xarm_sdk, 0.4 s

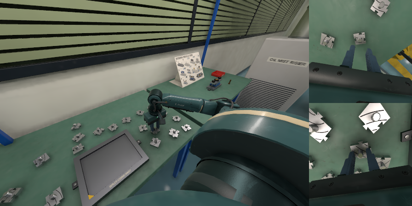R 394 -311 33, 1 0 -100, 10 99 0, 28. L 506 277 110, -1 0 -100, -50 87 0, 28. Base. Camera 96 -56 496, 62 -52 -59, -64 -77 0
right.set_servo_cartesian([394.1, -310.6, 32.8, -179.9, 0.5, 174.1])
right.set_gripper_position(220)
left.set_servo_cartesian([506.0, 276.8, 109.6, 180.0, -0.3, -150.1])
left.set_gripper_position(220)
base.move(0.0, 0.0, 0.0)

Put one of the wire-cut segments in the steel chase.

right.set_servo_cartesian([394.2, -310.6, 29.8, -179.9, 0.5, 174.1])
right.set_gripper_position(4)
left.set_servo_cartesian([506.3, 276.6, 109.8, 180.0, -0.3, -150.1])
base.move(-0.2, 0.2, 0.0)
